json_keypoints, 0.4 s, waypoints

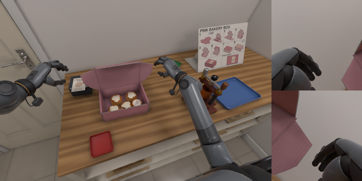R 646 -314 1023, 78 21 -59, 57 17 81, 36, tips 17 20 123, 26 73 124, 6 73 124, -15 73 121. L 636 165 1097, 53 -47 -71, -66 29 -69, 36, tips 16 -21 124, 26 -73 124, 6 -74 124, -15 -73 121. Base. Head -17 47. Camera 126 -23 1466, 65 -19 -73, -29 -96 0
{"right": {"points": [553.2, -339.3, 1094.1, 630.4, -318.5, 1000.3, 662.4, -309.2, 1045.5], "thumb": [17.2, 20.4, 123.2], "index": [25.9, 73.3, 124.4], "middle": [5.6, 73.0, 124.3], "ring": [-15.0, 73.5, 121.3]}, "left": {"points": [572.1, 220.7, 1182.1, 617.3, 172.8, 1077.9, 654.5, 156.3, 1116.8], "thumb": [16.4, -20.6, 123.6], "index": [25.9, -73.4, 124.4], "middle": [5.6, -73.5, 124.3], "ring": [-15.0, -73.4, 120.8]}, "base": [0.0, 0.0, 0.000], "head": [-0.290, 0.824]}

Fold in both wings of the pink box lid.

{"right": {"points": [553.3, -339.3, 1094.1, 630.5, -318.6, 1000.3, 662.5, -309.3, 1045.5], "thumb": [17.3, 20.3, 123.2], "index": [25.5, 72.7, 124.6], "middle": [5.6, 72.3, 124.3], "ring": [-15.3, 73.4, 121.3]}, "left": {"points": [565.5, 197.0, 1127.8, 631.1, 171.6, 1026.5, 667.0, 159.6, 1068.6], "thumb": [16.4, -20.8, 123.8], "index": [25.6, -73.3, 124.4], "middle": [5.6, -73.4, 124.4], "ring": [-15.4, -74.0, 120.8]}, "base": [0.1, 0.0, 0.000], "head": [-0.289, 0.824]}
